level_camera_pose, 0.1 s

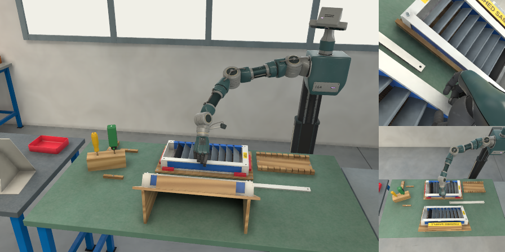R 83 872 1384, 3 100 3, -10 3 -99, 20, tips 17 23 107, 17 71 108, 7 43 74, -10 40 66, -22 39 59. Base. Camera 926, 0 43 90, 100 0 0
R521718596503600503490503401020t500500500i500500500m500500500r500500500l500500500 B500500500

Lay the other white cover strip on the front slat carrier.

R521716596503600503490503401020i500499500
